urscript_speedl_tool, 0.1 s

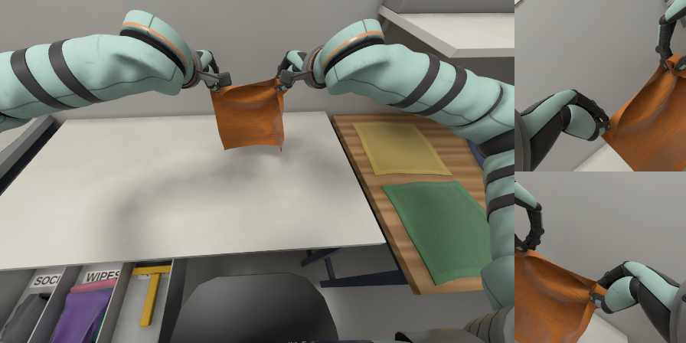R 57 224 408, -33 88 33, -6 -37 93, 0, tips 14 36 102, 18 47 104, 3 49 104. L -95 224 400, 16 92 37, 5 37 -93, 0, tips 14 -36 103, 18 -48 105, 3 -47 104. Base. Head -3 45. Camera 1312, 1 82 57, 100 -1 0

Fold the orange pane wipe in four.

speedl(in_tool([0.005, 0.022, -0.058, -0.11, -0.03, 0.05]), a=5) # right
rq_move(255) # right
set_thumb([0.000, 0.000, 0.000]) # right
set_index([0.000, 0.000, 0.000]) # right
set_middle([0.000, 0.000, 0.000]) # right
speedl(in_tool([0.031, -0.020, -0.049, 0.04, -0.02, -0.04]), a=5) # left
rq_move(255) # left
set_thumb([0.000, 0.000, 0.000]) # left
set_index([0.000, 0.000, 0.000]) # left
set_middle([-0.002, 0.011, 0.001]) # left
set_base([0.000, 0.000, 0.00])
set_head([0.00, 0.00])
